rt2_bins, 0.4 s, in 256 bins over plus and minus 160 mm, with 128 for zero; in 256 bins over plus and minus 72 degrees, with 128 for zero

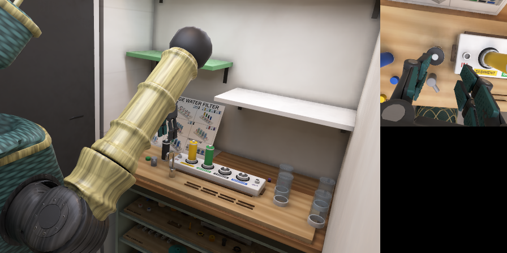R 846 -32 982, 11 -3 -99, -25 -97 0, 52. Base. Camera -314 -626 1479, 87 36 -33, 41 -91 9

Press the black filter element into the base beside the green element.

0 139 140 126 128 128 128 138 128 128 128
